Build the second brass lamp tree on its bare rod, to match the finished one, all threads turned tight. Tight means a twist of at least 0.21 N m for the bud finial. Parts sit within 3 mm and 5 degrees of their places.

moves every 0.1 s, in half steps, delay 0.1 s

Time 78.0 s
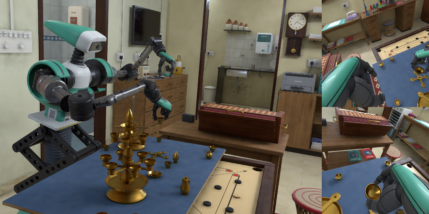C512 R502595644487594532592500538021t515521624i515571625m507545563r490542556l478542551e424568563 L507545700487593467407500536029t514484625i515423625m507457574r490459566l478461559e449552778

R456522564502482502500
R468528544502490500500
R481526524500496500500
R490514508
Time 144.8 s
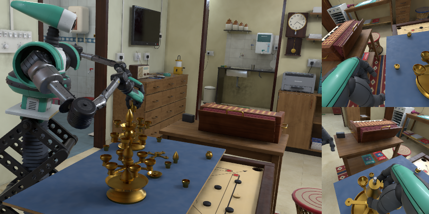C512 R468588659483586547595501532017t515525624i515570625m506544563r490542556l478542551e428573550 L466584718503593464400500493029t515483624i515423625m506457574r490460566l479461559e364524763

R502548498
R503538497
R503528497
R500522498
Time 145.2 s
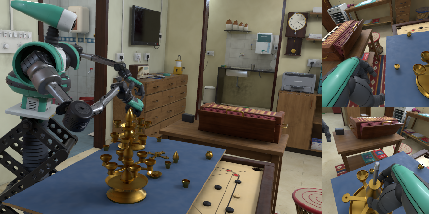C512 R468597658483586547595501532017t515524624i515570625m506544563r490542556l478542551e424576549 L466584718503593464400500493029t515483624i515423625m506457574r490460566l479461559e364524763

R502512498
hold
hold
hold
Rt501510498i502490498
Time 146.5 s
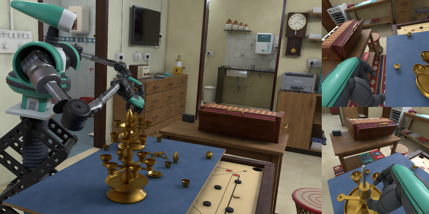C512 R470591650485587548596501530024t515520624i515574625m506544564r490542557l478542552e423574544 L466585718502593464400500493029t515483624i515423625m506457574r490460566l479461559e364524763

R530458398498516502500m500499507r500499507l500499504e478458438
R531466394498518502500t500497500m500500506e472456437
R531470392498520502500r500500504l500500502
R531476390497520503500r500500502
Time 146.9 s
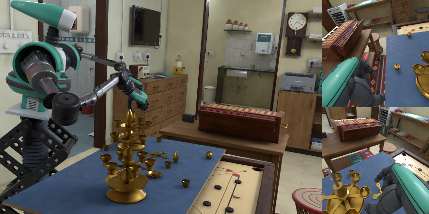C512 R476582630490587548598501518036t515511624i515582625m506543572r490540564l478540556e418565531 L466585718502593464400500493029t515483624i515423625m506457574r490460566l479461559e364524763

R531480390498520502500r500500502l500500502
R531482390498522502500m500500501
R531484390498522502500l500500501
R531486390498524502500
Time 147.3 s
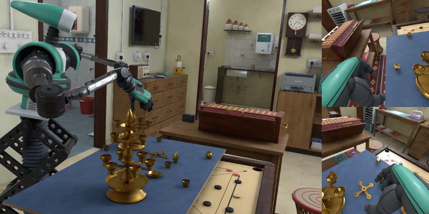C512 R482577608497588547600502503037t515511624i515582625m506543574r490540566l478540558e409557519 L466584718503593464400500493029t515483624i515423625m506457574r490460566l479461559e364524763

R532488388498524502500
R530490388498524502500l501499501
R530490388498524502500
R531492390498526502500
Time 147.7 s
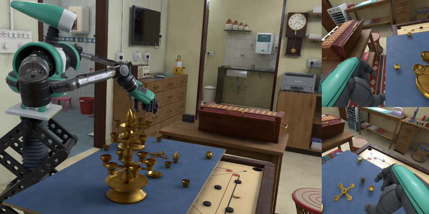C512 R488574586504589546599503486037t515511624i515582625m506543574r490540566l478540559e399547512 L466584718503593464400500493029t515483624i515423625m506457574r490460566l479461559e364524763

R532492388497526503500
R530494388495526503500
R530494388496526501500
R528498389498528502500
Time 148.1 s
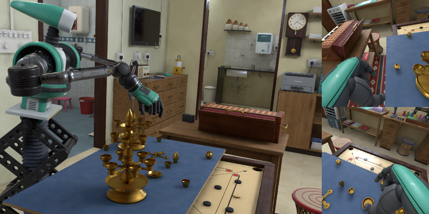C512 R494572563511590543595504468037t515511624i515582625m506543574r490540566l479539559e392539508 L466584718503593464400500493029t515483624i515423625m506457574r490460566l479461559e364524763

R528500389498528502500
R526504387496526501500
R526506387496526501500
R524508387496526501500
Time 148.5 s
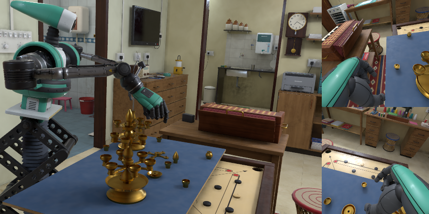C512 R499572541518591538587504451037t515511624i515582625m506543574r490540566l479539559e389534507 L466584718503593464400500493029t515483624i515423625m506457574r490460566l479461559e364524763

R524510388498528502500
R522516388498526502500
R520522388496526501500
R515528389496526501500
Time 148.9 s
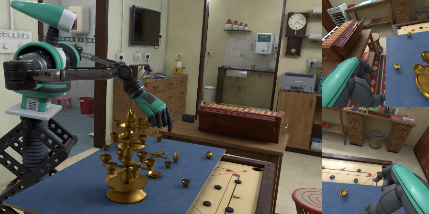C512 R504574518523591533577504436037t515511624i515582625m506543574r490540566l479539559e389534507 L466584718503593464400500493029t515483624i515423625m506457574r490460566l479461559e364524763

R511532390496526501500
R508542393496524501500
R504552396496522499500
R496564405498522500500
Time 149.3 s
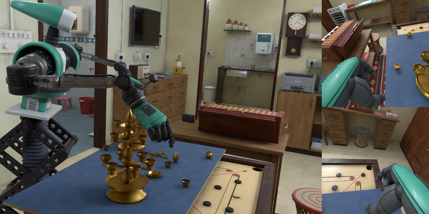C512 R505580496528592527565502424037t515511624i515582625m506543574r490540566l479539559e391538508 L466584718503593464400500493029t515483624i515423625m506457574r490460566l479461559e364524763

R488574412498522502500
R482584419496522501500e500504500
R481588424496520501500
R482590429496520499500
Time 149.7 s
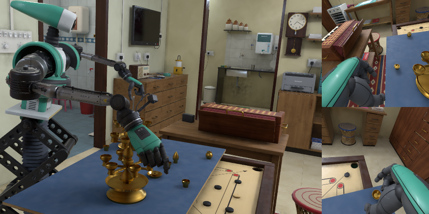C512 R502595479531593521553501415037t515511624i515582625m506543574r490540566l479539559e392541509 L466584718503593464400500493029t515483624i515423625m506457574r490460566l479461559e364524763

R483596435498518502500
R491590445498516502500
R497582456498512502500
R506568473498508500500
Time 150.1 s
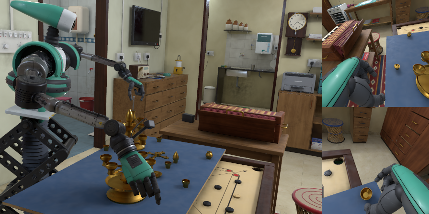C512 R498613467532593516543501410037t515511624i515582625m506543574r490540566l479539559e396548511 L466584718503593464400500493029t515483624i515423625m506457574r490460566l479461559e364524763

R509552486
R509530494
hold
hold
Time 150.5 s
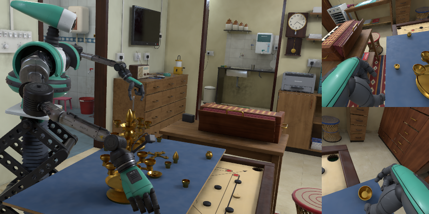C512 R499621464533593515541500409037t515511624i515582625m506543574r490540566l479539559e400555515 L466584718503593464400500493029t515483624i515423625m506457574r490460566l479461559e364524763

hold
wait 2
R506506493
hold
hold
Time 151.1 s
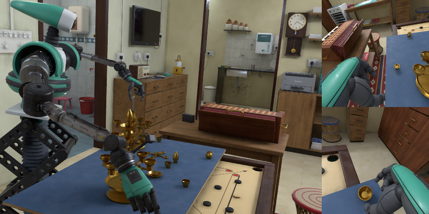C512 R499621464533593514541500409037t515511624i515582625m506543574r490540566l479539559e400555515 L466584718503593464400500493029t515483624i515423625m506457574r490460566l479461559e364524763

hold
R515522499500504500500t500501500i500499500
R522540503500508500500t500506500i500494500m500500499r500500499
R525546505500510500500t500502500i500498500m500501500
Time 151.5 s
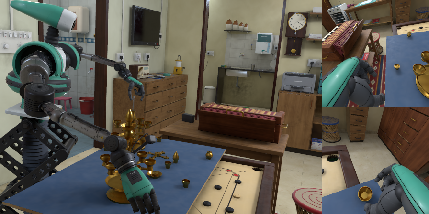C512 R500622464533593514540500408037t515511624i515582625m506543574r490540566l479539559e402556516 L466584718503593464400500493029t515483624i515423625m506457574r490460566l479461559e364524763

R518540502500510500500t500503500i500497500
R512532501500508500500t500507500i500493500m500500499r500500499l500500499
R509526498t500504500i500495500m500499500r500500501l500500501
R507516495t500504500i500495500
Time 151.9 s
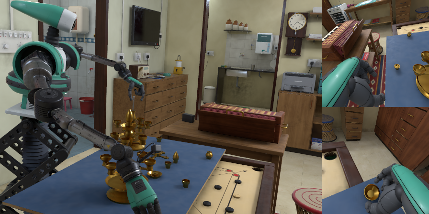C512 R503630465534593512534500406030t515515624i515577625m506544574r490540566l479539559e407561520 L466585718502593464400500493029t515483624i515423625m506457574r490460566l479461559e364524763

R507510495t500503500i500495500m500500501r500500501l500500501
Rt500504500
R505506495i500501500
Rt500501500i500498500
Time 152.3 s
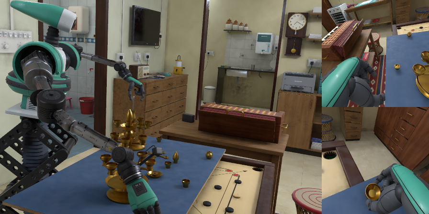C512 R503632466534593512533500406022t515520624i515572625m506543574r490540567l478539560e409562522 L466584718503593464400500493029t515483624i515423625m506457574r490460566l479461559e364524763

R505506495t500505499i501492499m500500499r500500498l501500499
Rt500511498i501486497m500500497r500500497l501500497
Rt501514497i502485496
Rm500500497r500500497l501500497
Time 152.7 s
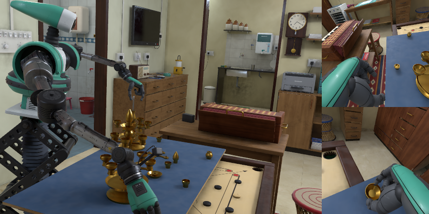C512 R503632465534593512534500406021t515521624i515571625m506543573r490540565l479539559e409562522 L466584718503593464400500493029t515483624i515423625m506457574r490460566l479461559e364524763

Rt501515497m500500497r500500497l501500497
Rm500500497
R503498497m500500497r500500497l500500498
R503486497m500500497l500500498
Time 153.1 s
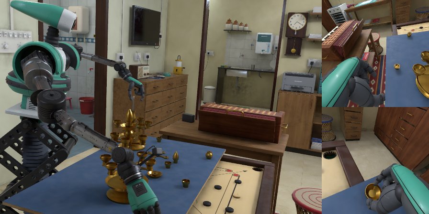C512 R503632466534593512534500406020t515522624i516570625m506543569r490540561l479539555e409562522 L466584718503593464400500493029t515483624i515423625m506457574r490460566l479461559e364524763

R504472499
R503462507500498500500t502515497m500500497r500501497l500501498
R500448518500492500500
R499436533502484502500e449446459
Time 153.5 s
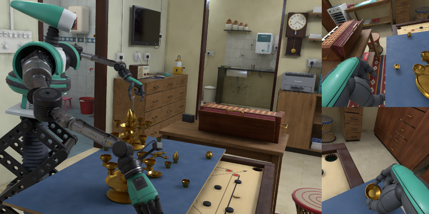C512 R503626466534593512534500406020t515521624i516570625m506543566r490540559l479540553e405559519 L466584718502593464400500493029t515483624i515423625m506457574r490460566l479461559e364524763

R500426549502478500500m500501498r500501499l500501499
R496422567502472500500
R495424581502466500500
R496426587502464500500m500501499r500501499l500501499
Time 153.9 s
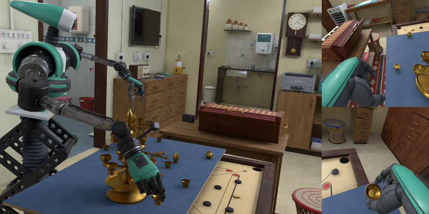C512 R502612476532593516546499411020t516522624i516570625m506544563r490541557l478541552e396549511 L466584718502593464400500493029t515483624i515423625m506457574r490460566l479461559e364524763

R500428586502462500500
R507428583502460500500
R514426579502458500500
R522422572502456500500
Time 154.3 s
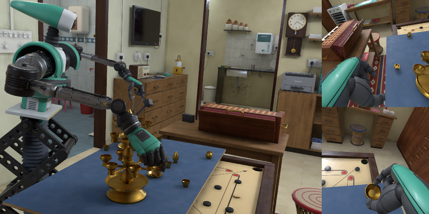C512 R502596494527593524567499426021t516522624i516570625m506545562r490542556l478542551e389538508 L466584718503593464400500493029t515483624i515423625m506457574r490460566l479461559e364524763

R526422569500456500500
R531424568500458500500
R521440574502458500500
R503462582502458500500
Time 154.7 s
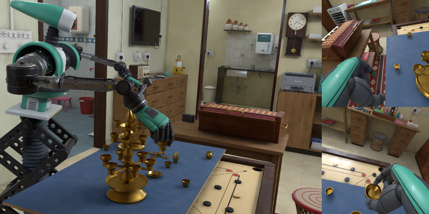C512 R506581510519594530586500448021t516522624i516570625m506545562r490542556l478542551e391538508 L466584718503593464400500493029t515483624i515423625m506457574r490460566l479461559e364524763

R485482591500460500500
R474492593500460500500
R468502593502460500500
R466508595502460500500
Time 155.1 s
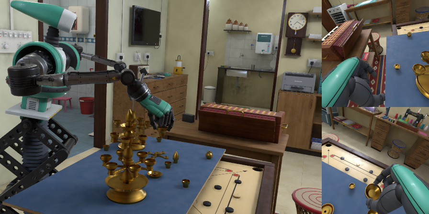C512 R503575528509594534597500475021t516522624i516570625m506545562r490542556l478542551e392538508 L466584718502593464400500493029t515483624i515423625m506457574r490460566l479461559e364524763

R464512595502460500500
R461512598502458500500
R459514598502460500500
R456516601502460500500
